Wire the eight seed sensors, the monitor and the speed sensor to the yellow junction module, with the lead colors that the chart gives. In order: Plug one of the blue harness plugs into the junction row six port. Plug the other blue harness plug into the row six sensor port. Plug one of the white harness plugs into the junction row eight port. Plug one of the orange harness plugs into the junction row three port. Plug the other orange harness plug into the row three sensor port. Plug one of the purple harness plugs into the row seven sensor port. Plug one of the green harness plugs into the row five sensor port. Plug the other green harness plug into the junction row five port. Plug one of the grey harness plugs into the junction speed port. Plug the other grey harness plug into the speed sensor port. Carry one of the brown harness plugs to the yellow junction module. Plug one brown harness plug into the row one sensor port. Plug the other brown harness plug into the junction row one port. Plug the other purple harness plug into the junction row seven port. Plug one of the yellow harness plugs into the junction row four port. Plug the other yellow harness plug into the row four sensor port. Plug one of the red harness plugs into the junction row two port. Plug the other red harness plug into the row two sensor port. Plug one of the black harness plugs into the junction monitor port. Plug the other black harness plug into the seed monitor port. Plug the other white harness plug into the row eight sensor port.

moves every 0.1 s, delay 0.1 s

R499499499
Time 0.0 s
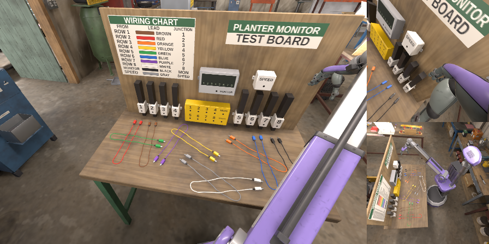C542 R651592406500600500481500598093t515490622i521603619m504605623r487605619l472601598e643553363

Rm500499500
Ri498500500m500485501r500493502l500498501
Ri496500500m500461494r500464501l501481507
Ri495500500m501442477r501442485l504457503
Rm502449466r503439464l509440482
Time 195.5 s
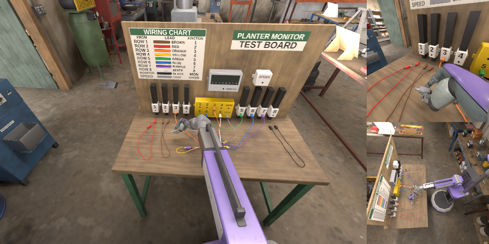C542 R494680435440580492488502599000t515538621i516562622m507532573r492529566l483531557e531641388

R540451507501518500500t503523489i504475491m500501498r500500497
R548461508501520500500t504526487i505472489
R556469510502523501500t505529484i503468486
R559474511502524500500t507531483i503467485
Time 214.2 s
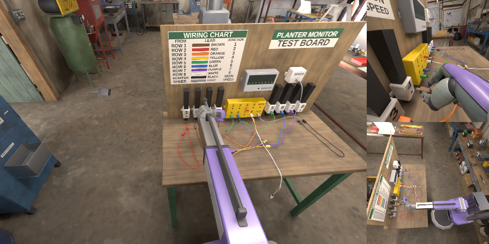C542 R565675464506573568600496496000t516538621i516563622m507532570r492528564l483531556e532639404

R560489503497497496500t502518492i503480494r499501499
R551499512498497497500t503522490i504476492
R538510520498498497500t503525488i505473490
R521511520t504528485i504469487
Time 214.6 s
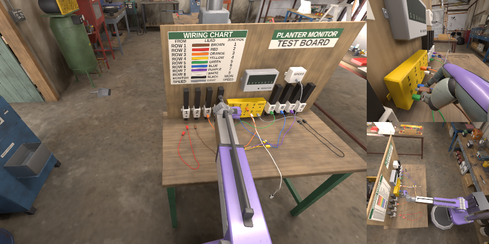C542 R587673468506576564600491501000t516538621i520562623m507532570r492529564l483531556e553636406

R507506514t505530482i502466484
R500501506t506531482i507467485
Rt505524488i505474490
Rt504516493i503483495m500500499r500500498
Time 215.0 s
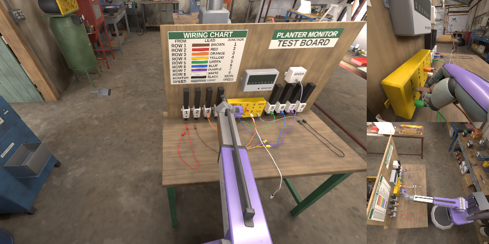C542 R591676473507577564600490501000t515539621i516562622m507532570r492529564l483531556e558639413

Rt503512495i502486496
Rt502513495
Rr500500499
R499499499
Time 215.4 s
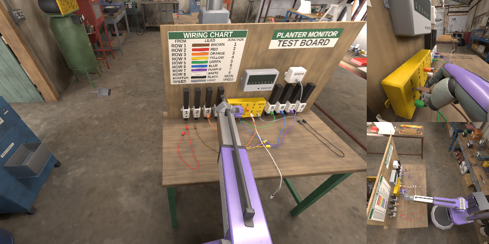C542 R591676473507577564599490501000t516538621i516562622m507532569r492529563l483531556e557639413

hold
hold
hold
hold
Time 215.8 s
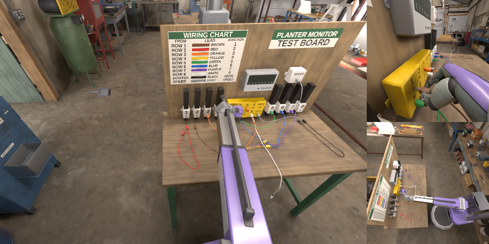C542 R591676473507577564599490501000t516537621i516562622m507532569r492529564l483531556e557639413

hold
hold
hold
R500498500499500500500
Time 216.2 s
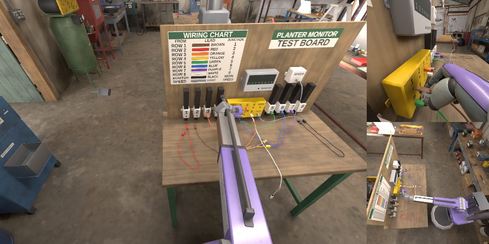C542 R591676473507577564599490501000t516537621i516562622m507532569r492529564l483531556e557639413

R499498501498500500500
R499499502
R499499502
R499499503
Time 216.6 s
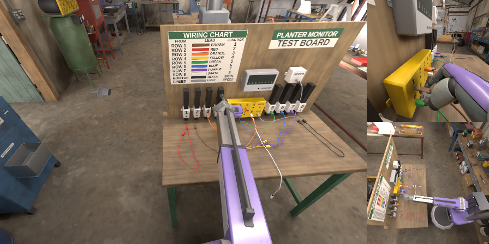C542 R590676474507578562599490502000t516537621i516562622m507532569r492529564l483531556e557638414

R500499504
R500499505
R500498505
Rt504517493i503482495m500500501l500500501
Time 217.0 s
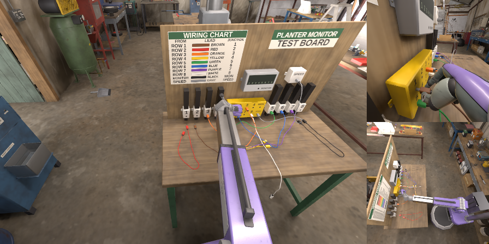C542 R590675476507578562599490501000t515538621i516562622m507532569r492529564l483531556e557639416

R499500504t505520491i504478493
Rt506524489i505475491
R500501503t507527486i505471489l501500501
Rt508531483i507467486
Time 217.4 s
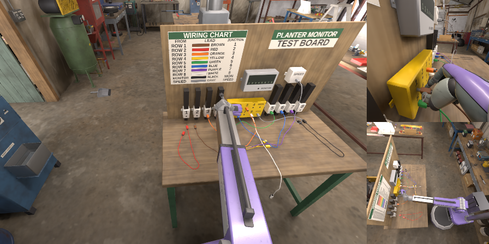C542 R590675476507578562599490501000t514539621i516561622m507532570r492529564l483531556e557638417

R500500499
R500500496
R501500493t507530483i506468486
R501499492t505523489i504476492m500500499
